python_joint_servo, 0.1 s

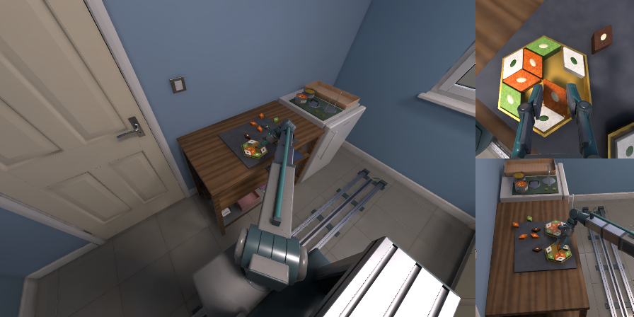R joints 51 84 110 111 39 -85 87, 586 -440 886, 50 39 -78, 61 -79 0, 35. Torso joints 641. Base. Camera 20 126 1629, 55 -37 -75, -56 -83 0
arm.servo_j([0.897, 1.470, 0.110, 0.111, 0.686, -1.488, 1.520])
arm.gripper.move(0.035)
torso.move(0.641)
base.move(0.000, 0.000, 0.000)

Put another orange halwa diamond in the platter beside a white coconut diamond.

arm.servo_j([0.899, 1.450, 0.110, 0.111, 0.687, -1.473, 1.506])
arm.gripper.move(0.034)
